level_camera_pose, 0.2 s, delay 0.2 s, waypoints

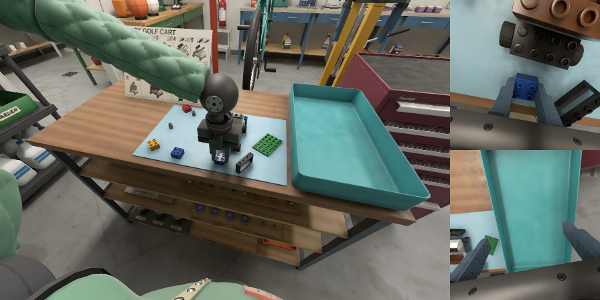R 377 119 555, 0 100 0, 99 0 -11, 110. L -15 390 344, -1 100 0, 97 0 -25, 31. Camera 416, 0 72 69, 100 0 0
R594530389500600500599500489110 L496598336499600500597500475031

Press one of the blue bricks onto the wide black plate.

L496596336500600500597500476000
